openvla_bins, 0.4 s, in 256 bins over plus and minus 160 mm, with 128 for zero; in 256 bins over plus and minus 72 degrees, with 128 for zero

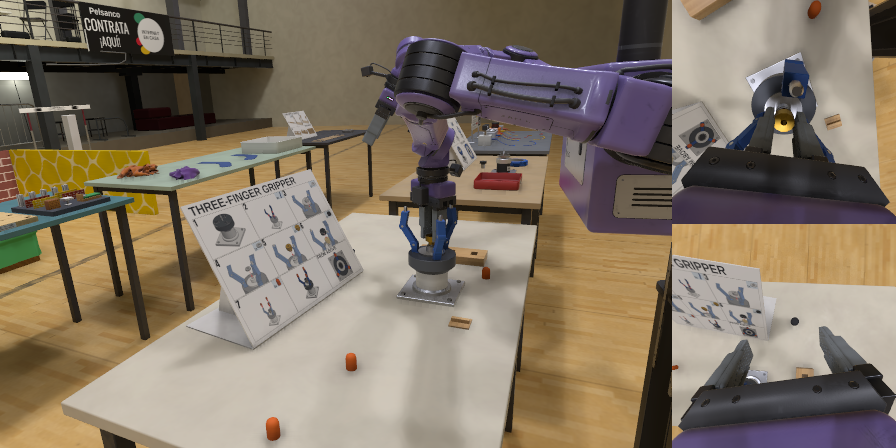R 93 -226 1162, -43 81 40, 22 -34 92, 94. L 217 23 1020, 6 96 29, 51 22 -83, 28. Base. Camera 1242, -5 -96 -28

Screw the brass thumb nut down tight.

128 128 128 128 128 128 255 128 128 128 133 209 152 0 128 128 128
